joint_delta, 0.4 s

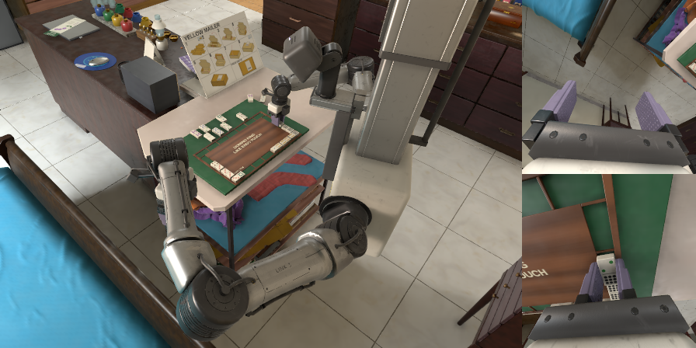R joints 68 86 -81 114 84 -79 51, 389 -485 35, 0 0 -100, -39 -92 0, 23. L joints 126 56 -103 113 114 -98 56, 438 281 303, 0 0 -100, 0 -100 0, 94. Torso joints 230. Base. Camera 90 761 1010, 20 -67 -72, -95 -31 3

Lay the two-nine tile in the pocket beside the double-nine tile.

R494497497497495509500513 B500500500
